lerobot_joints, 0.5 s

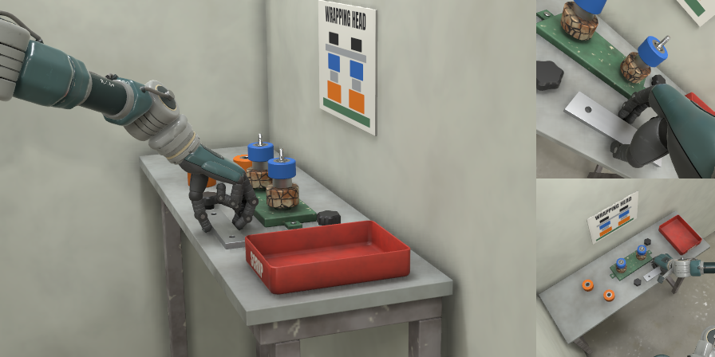R joints 67 101 -91 123 43 -46 66, 404 -428 15, 2 -1 -100, 94 -35 2, 35, tips 15 22 124, 24 72 125, 6 72 125, -10 43 56, -22 42 51. Torso joints 633. Base. Camera -349 -1557 455, 58 77 -26, 79 -61 -3
{"j1.pos": 67.5, "j2.pos": 101.1, "j3.pos": -91.0, "j4.pos": 123.4, "j5.pos": 42.7, "j6.pos": -45.6, "j7.pos": 65.9, "grip.pos": 37, "thumb_x.pos": 15.4, "thumb_y.pos": 21.6, "thumb_z.pos": 124.3, "index_x.pos": 23.9, "index_y.pos": 71.8, "index_z.pos": 125.4, "middle_x.pos": 6.3, "middle_y.pos": 71.9, "middle_z.pos": 125.4, "ring_x.pos": -10.4, "ring_y.pos": 43.2, "ring_z.pos": 55.6, "little_x.pos": -22.0, "little_y.pos": 41.6, "little_z.pos": 50.8, "t1.pos": 632.6, "forward.pos": 0.0, "left.pos": 0.0, "turn_left.pos": 0.0}

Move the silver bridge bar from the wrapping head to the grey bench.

{"j1.pos": 68.6, "j2.pos": 103.9, "j3.pos": -84.1, "j4.pos": 124.2, "j5.pos": 54.5, "j6.pos": -47.4, "j7.pos": 53.5, "grip.pos": 62, "thumb_x.pos": 14.4, "thumb_y.pos": 8.7, "thumb_z.pos": 124.3, "index_x.pos": 23.9, "index_y.pos": 83.2, "index_z.pos": 125.5, "middle_x.pos": 6.3, "middle_y.pos": 83.7, "middle_z.pos": 125.5, "ring_x.pos": -10.3, "ring_y.pos": 40.5, "ring_z.pos": 63.4, "little_x.pos": -21.2, "little_y.pos": 38.6, "little_z.pos": 56.3, "t1.pos": 632.6, "forward.pos": -0.1, "left.pos": 0.0, "turn_left.pos": 0.0}
